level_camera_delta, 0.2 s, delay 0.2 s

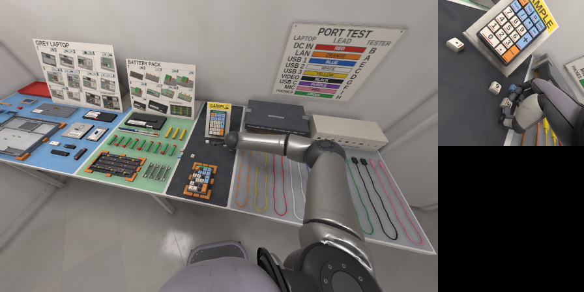R 69 615 468, 0 100 0, 26 0 97, 6, tips 14 25 90, 15 51 92, 5 36 62, -8 34 56. Base. Head -8 52. Camera 619, 0 79 61, 100 0 0

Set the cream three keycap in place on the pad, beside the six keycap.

R498481496501496499496t501503499i501497498m500500496r500500497 B500500500
